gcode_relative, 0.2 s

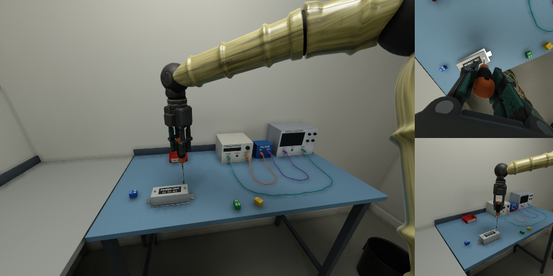R 633 -10 245, 1 0 -100, -70 -72 0, 31. Base. Camera 140 -16 482, 91 -17 -39, -18 -98 0

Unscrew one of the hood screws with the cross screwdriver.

G91 G1 X1.4 Y-1.7 Z-14.9 A0.0 B0.0 C-1.0 S21.7
